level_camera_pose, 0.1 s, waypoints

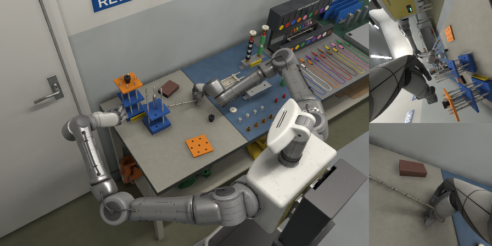R 70 1359 1247, -20 98 -5, -26 0 96, 9, tips 17 33 122, 18 69 123, 7 47 80, -11 43 71. L -277 1102 957, 12 34 93, -99 1 12, 8, tips 17 -33 122, 18 -69 124, 7 -46 80, -11 -43 71. Base. Camera 1362, 1 78 63, 100 -1 0
R517840562480598495474500596009t500500500i500500500m500500500r500500500 L431775489512534593401501512008t500500500i500500500m500500500r500500500 B500500500

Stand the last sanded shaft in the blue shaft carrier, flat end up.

R517840562481598495473500596002t501506501i501495500m500500501r500501499 L431775489511535593401500512009
